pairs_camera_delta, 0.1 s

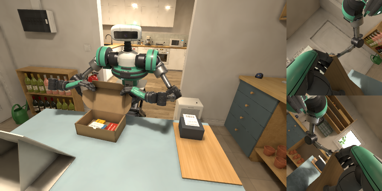R -336 -12 834, 71 68 16, 70 -70 -11, 57, tips 15 11 125, 21 84 126, 4 83 125, -13 84 122, -27 86 109. L -97 22 789, -76 49 42, 50 86 -10, 58, tips 15 -11 124, 21 -83 125, 4 -83 125, -12 -84 121, -27 -86 109. Base. Camera 1341, 4 -90 -43

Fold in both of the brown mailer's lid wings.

R: position x=+1 y=+3 z=-1 rotation rx=-0.2 ry=-0.2 rz=-0.3 grip=-1 thumb thumb_x=-4 thumb_y=+0 thumb_z=+0 index index_x=+1 index_y=-2 index_z=+0 middle middle_x=+0 middle_y=+0 middle_z=+0 ring ring_x=+0 ring_y=+0 ring_z=+0 little little_x=+0 little_y=-1 little_z=+0 | L: position x=-2 y=+2 z=-1 rotation rx=+0.2 ry=+0.1 rz=+0.4 grip=+1 thumb thumb_x=-4 thumb_y=+0 thumb_z=+0 index index_x=+0 index_y=+1 index_z=+0 middle middle_x=+0 middle_y=+0 middle_z=+0 ring ring_x=+0 ring_y=+0 ring_z=+0 little little_x=+0 little_y=-1 little_z=+0 | base forward=+0 left=+0 turn_left=+0.0
